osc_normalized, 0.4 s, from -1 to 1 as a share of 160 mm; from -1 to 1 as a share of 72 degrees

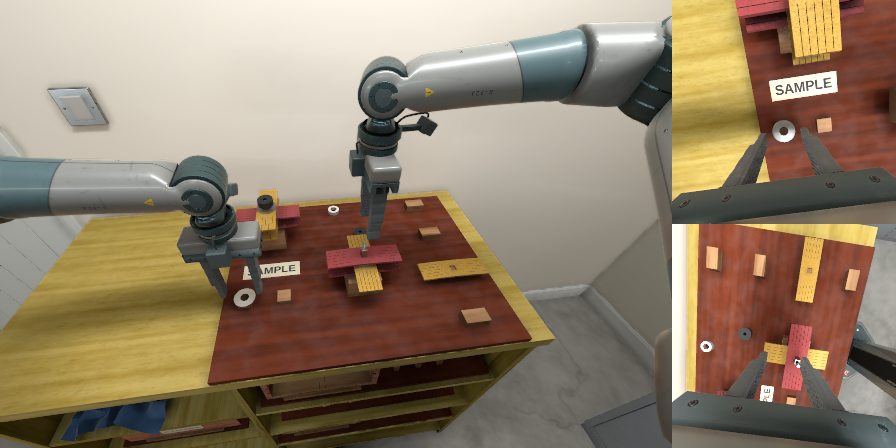R 550 -136 177, 0 0 -100, -100 0 0, 60. L 498 143 68, 0 0 -100, 0 -100 0, 62. Base. Camera 138 -11 558, 73 -10 -67, -13 -99 0

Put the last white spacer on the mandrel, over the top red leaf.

[0.516, 0.102, -0.134, 0.001, 0.003, 0.000, 0.06, 0.000, 0.000, 0.000, 0.000, 0.000, 0.000, 0.04, 0.000, 0.000, 0.000]
